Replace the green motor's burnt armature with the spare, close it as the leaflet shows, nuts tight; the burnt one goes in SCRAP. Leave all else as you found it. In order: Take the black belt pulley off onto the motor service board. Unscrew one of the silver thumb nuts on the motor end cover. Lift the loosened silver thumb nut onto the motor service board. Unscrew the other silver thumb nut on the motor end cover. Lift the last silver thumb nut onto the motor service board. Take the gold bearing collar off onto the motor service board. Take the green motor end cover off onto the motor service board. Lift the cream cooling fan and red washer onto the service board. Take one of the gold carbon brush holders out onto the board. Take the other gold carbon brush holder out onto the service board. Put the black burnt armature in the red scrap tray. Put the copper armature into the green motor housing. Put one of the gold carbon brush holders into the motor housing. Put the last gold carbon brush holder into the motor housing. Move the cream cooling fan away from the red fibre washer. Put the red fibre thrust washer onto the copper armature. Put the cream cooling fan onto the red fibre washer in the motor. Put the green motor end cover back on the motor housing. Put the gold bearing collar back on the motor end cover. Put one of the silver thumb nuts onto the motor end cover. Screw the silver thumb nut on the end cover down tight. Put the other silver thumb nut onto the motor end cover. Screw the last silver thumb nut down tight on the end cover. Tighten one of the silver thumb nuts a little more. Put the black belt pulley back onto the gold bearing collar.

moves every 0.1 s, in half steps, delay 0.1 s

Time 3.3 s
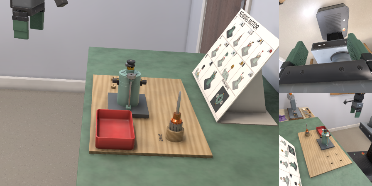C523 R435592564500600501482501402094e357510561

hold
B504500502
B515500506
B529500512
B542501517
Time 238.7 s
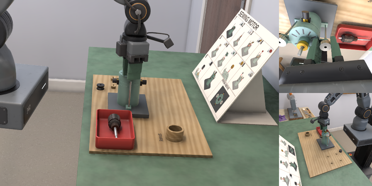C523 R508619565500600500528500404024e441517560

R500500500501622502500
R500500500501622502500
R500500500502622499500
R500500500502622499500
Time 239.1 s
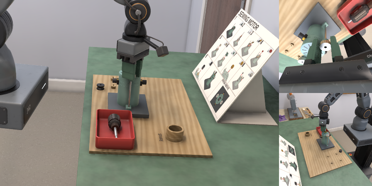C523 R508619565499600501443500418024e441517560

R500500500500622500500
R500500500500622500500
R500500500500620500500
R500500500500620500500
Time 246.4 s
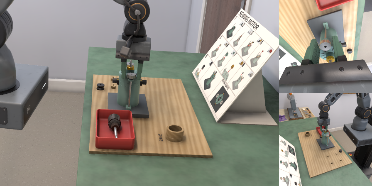C523 R508619566500600501402500480032e441517560

R500500500500378500500
R500500500500378500500
R500500500500380500500
R500500500500380500500
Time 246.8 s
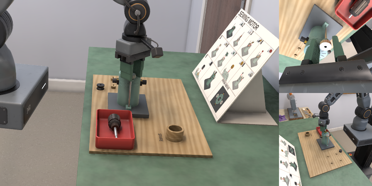C523 R508619566500600501445501417032e441517560

R499500498500378500500
R499500498500378500500
R500500500500378500500
R502500499499380498500
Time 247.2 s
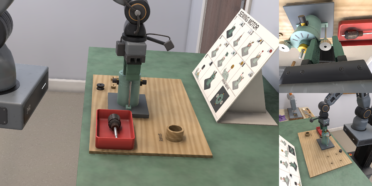C523 R508619565499600501531501405032e441517559

R500500500499380498500
R500500500500378500500
R500500500500378500500
R500500500500380500500
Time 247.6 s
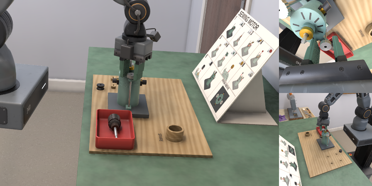C523 R508619565500600501594501465032e441517560

R500500500499380498500
R500500500499378498500
R500500500500378500500
R500500500500378500500
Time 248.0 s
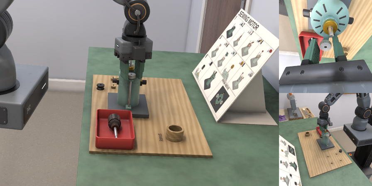C523 R508619565500600500580500560032e441517560

R500500500500388500487
R500500500499428498500
R500498500500472500500
hold
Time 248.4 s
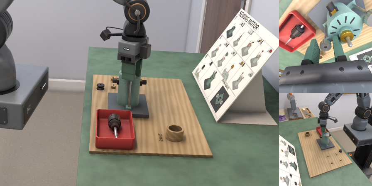C523 R508619565501600500537500593032e441517560

R502500499500500500500
hold
hold
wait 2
R500502500500550500500
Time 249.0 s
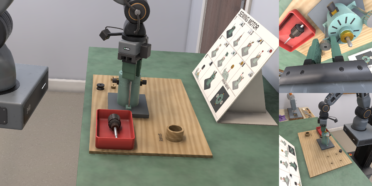C523 R508619565500600500537499593025e441517560

R500502500500600500500
R500502500500620500500
R500502500500622500500
R500502500500622500500
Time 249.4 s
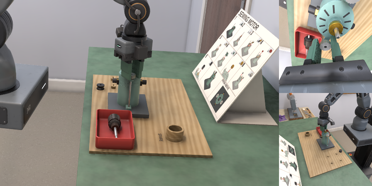C523 R508619566500600500588500548025e441517560

R500502500500620500500
R500502500500620500500
R499502498500622500500
R499502498500622500500
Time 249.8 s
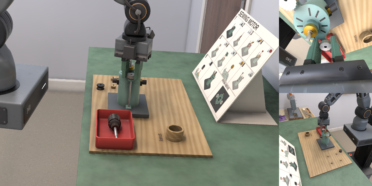C523 R508619566500600500592500462025e441517560

R499502498500620500500
R499502498502620499500
R500502500502622499500
R500502500501622502500
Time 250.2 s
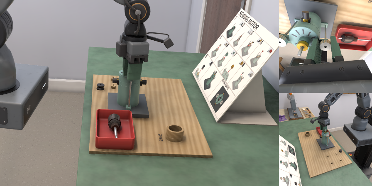C523 R508619565500600501528500404025e441517560

R500502500501620502500
R500502500501622502500
R500502500502622499500
R500502500502622499500
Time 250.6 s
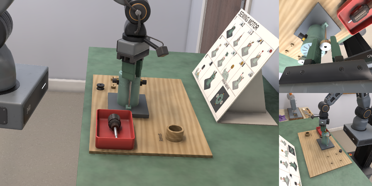C523 R508619565500600501434500425025e441517560

R500502500500622500500
R500502500500622500500
R500502500500620500500
R500502500500620500500
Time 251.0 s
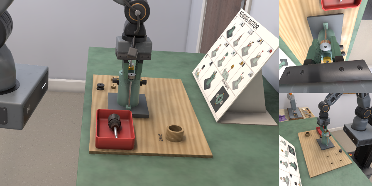C523 R508619565500600501400500494025e441517560

R500500500502620499500
R500500500502620499500
R500502500500614500510
R500500500500574500508
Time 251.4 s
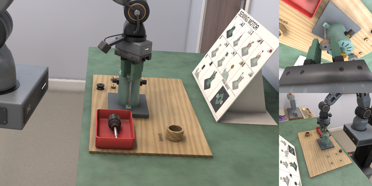C523 R508619565501600501432500573025e441517559

R500500500500520500500
R500500500500454500500
R500500500500404500500
R500500500500382500500
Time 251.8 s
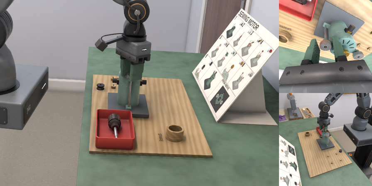C523 R508619565500600501430500572033e441517560

R500500500500380500500
R500500500500380500500
R500500500500380500500
R500500500500378500500
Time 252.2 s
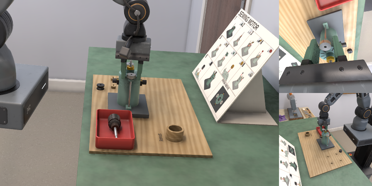C523 R508619565500600501400500492033e441517559

R500500500500378500500
R500500500500378500500
R500500500500378500500
R502500499500378500500
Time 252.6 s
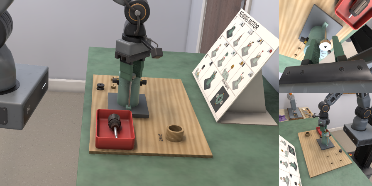C523 R508619565500600501445501417033e441517559

R502500499499378498500
R500500500499378498500
R498500501500380500500
R500500500500380500500
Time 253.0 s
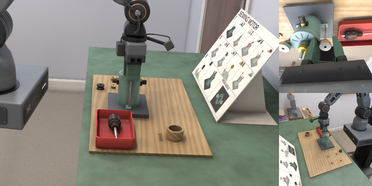C523 R508619565500600501531501405033e441517560

R500500500500380500500
R500500500500378500500
R500500500499378498500
R500500500499378498500
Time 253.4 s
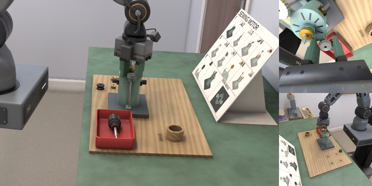C523 R508619565500600501594501465033e441517560

R500500500500380500500
R500500500500378500500
R502500499500378500500
R500498500499378498500
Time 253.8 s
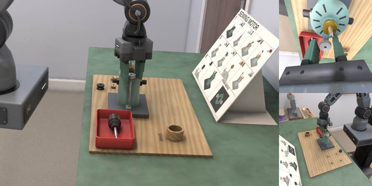C523 R508620565500600501586500551033e441517560

R500500500499388498482
R500500500500430500500
R500500500500482500500
R500500500500542500500
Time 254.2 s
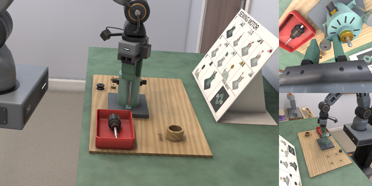C523 R508619565500600501538499592031e441517560

R500500500500590500500
R500500500500612500500
R500500500500616500500
R500500500500616500500
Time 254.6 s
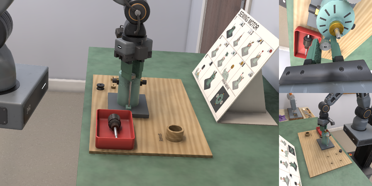C523 R508619565500600500586500551024e441517560

R500500500500616500500
R500500500501616502500
R500500500502616499500
R500500500502616499500
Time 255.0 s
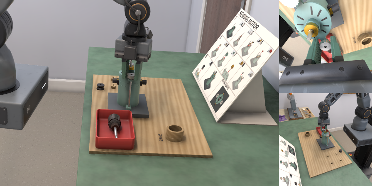C523 R508619565500600500595500468024e441517560

R500500500500618500500
R500500500500616500500
R500500500500616500500
R500500500502616499500
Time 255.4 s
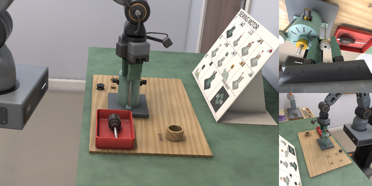C523 R508620565500600500528500404024e441517560

R500500500502616499500
R500500500503616500500
R500500500503616500500
R500500500502618499500
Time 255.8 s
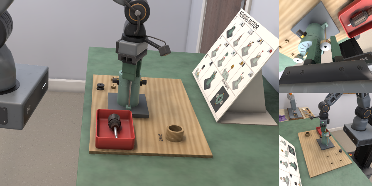C523 R508620566500600501446500416024e441517560

R500500500500618500500
R500500500502618499500
R500500500502616499500
R500500500502614499500
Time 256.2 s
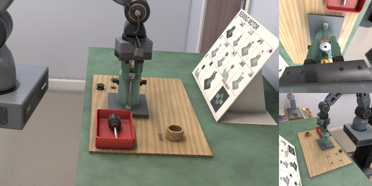C523 R508620566500600501403500476024e441517560

R500500500502616499500
R500500500500618500500
R499500498500612500500
R500500500500586500500
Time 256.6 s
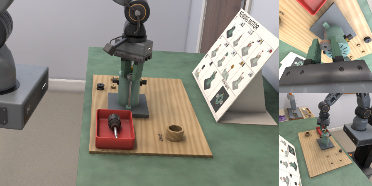C523 R508620565500600501424500565024e441517560

R500500500500558500500
R500500500500500500500
hold
hold
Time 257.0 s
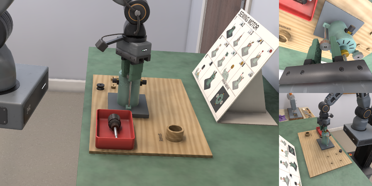C523 R508620565500600501434500575024e441517560

hold
hold
R500500500500498500512
hold
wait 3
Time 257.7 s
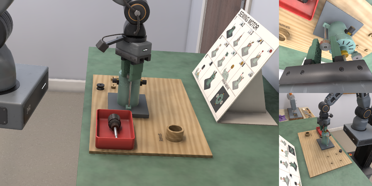C523 R508620565500600501433500574029e441517560

hold
hold
R500490500500496500500
R500476500500490500500
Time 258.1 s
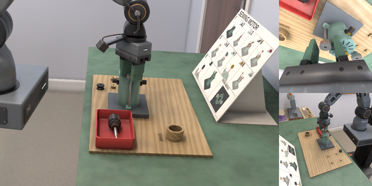C523 R508619565500600501432500573036e441517560

R500464503500466500500
R499456508500430500500
R499454518500404500500
R498458530500396500500
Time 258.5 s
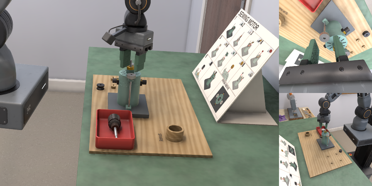C523 R508610568500600501407500536036e436515560

R498464537500394500500
R497470542500394500500
R497480548500392500500
R496488551500392500500
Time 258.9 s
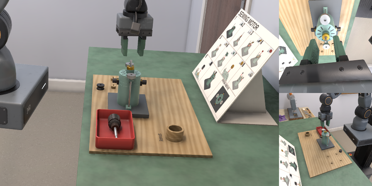C523 R507604575500600501405501468036e433514561

R496502551500392500500
R497516548500394500500
R498530540500394500500
R498538530500396500500
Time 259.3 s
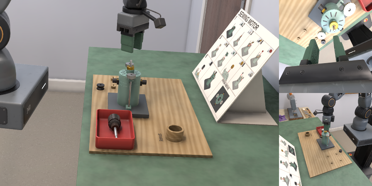C523 R506605586500600501457501410036e434515564

R498538517500414500500
R498530507500438500500
R500518500500464500500
hold
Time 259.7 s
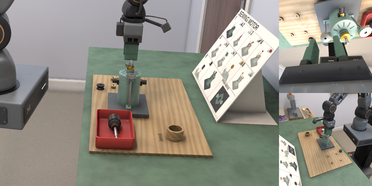C523 R506613589499600501514501401036e439517566

R500500500500498500500
hold
hold
R502508499500504500500
R501524502500510500500
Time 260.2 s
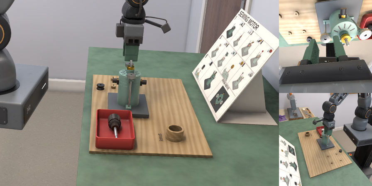C523 R506613589499600500515501401036e439517566

R501532502500512500500
R500528500500506500479
R499516498
R499508498
